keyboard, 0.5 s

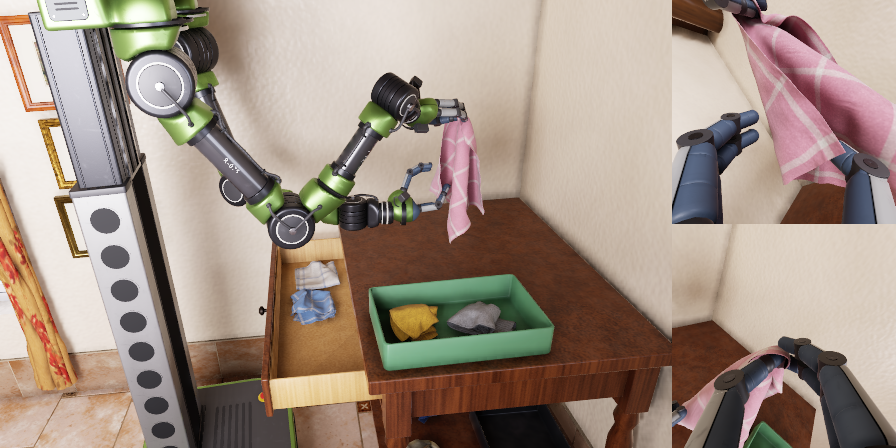R 276 304 1188, 89 19 41, 44 -57 -69, 0, tips 0 -6 146, 12 2 147, -12 4 147. L 234 479 1234, 79 -49 37, 61 62 -50, 52, tips 0 34 145, 12 -35 147, -12 -35 146. Base. Camera 1542, -2 43 90, 100 5 0

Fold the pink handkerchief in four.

L> d3 f4 s4 x14 thumb 0 -11 -1 index 0 10 0 middle 0 9 0
